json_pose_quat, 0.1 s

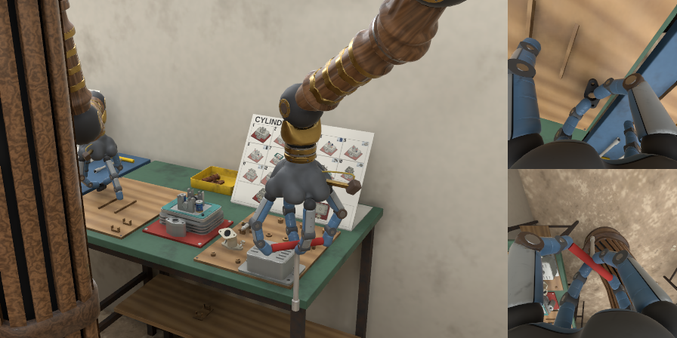R 314 -352 239, 0 0 -100, -91 42 0, 103, tips 0 -61 178, 14 0 178, 0 61 178, -13 0 178. L 379 629 32, 0 -1 -100, -100 -1 0, 15, tips 0 17 162, 121 0 174, 0 -17 162, -123 0 173. Base. Camera -441 -1088 807, 61 70 -36, 75 -66 0
{"right": {"position": [0.314, -0.352, 0.239], "rotation": [0.001, 0.538, -0.843, -0.001], "gripper": 0.103, "thumb": [0.000, -0.061, 0.178], "index": [0.014, 0.000, 0.178], "middle": [0.000, 0.061, 0.178], "ring": [-0.013, 0.000, 0.178]}, "left": {"position": [0.379, 0.629, 0.032], "rotation": [0.003, 0.710, -0.704, 0.002], "gripper": 0.015, "thumb": [0.000, 0.017, 0.162], "index": [0.121, 0.000, 0.174], "middle": [0.000, -0.017, 0.162], "ring": [-0.123, 0.000, 0.173]}, "base": [0.000, 0.000, 0.000]}

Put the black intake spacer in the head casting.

{"right": {"gripper": 0.088, "thumb": [-0.001, -0.031, 0.169], "index": [-0.021, 0.000, 0.151], "middle": [0.003, 0.020, 0.164], "ring": [0.020, 0.000, 0.154]}, "left": {"position": [0.380, 0.622, 0.061], "rotation": [0.002, 0.716, -0.698, 0.001], "gripper": 0.000, "thumb": [0.000, 0.015, 0.161], "index": [0.125, 0.000, 0.173], "middle": [0.000, -0.014, 0.160], "ring": [-0.125, 0.000, 0.173]}}
